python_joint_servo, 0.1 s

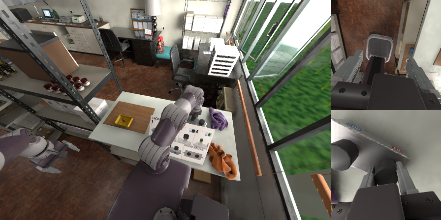R joints 104 64 17 63 0 37 141, -59 -669 70, 0 1 -100, 90 43 0, 43. L joints -29 32 8 84 0 56 29, 459 -34 313, 0 0 -100, 0 -100 0, 94. Torso joints 865. Base. Head -69 52. Camera -32 -73 874, 22 -58 -79, -93 -36 0
right.servo_j([1.815, 1.115, 0.290, 1.095, -0.004, 0.646, 2.458])
right.gripper.move(0.043)
left.servo_j([-0.506, 0.559, 0.147, 1.466, 0.000, 0.970, 0.506])
left.gripper.move(0.094)
torso.move(0.865)
base.move(0.000, 0.000, 0.000)
head.move(-1.202, 0.901)

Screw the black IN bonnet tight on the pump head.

right.servo_j([1.818, 1.123, 0.286, 1.086, 0.007, 0.656, 2.463])
right.gripper.move(0.062)
head.move(-1.199, 0.900)
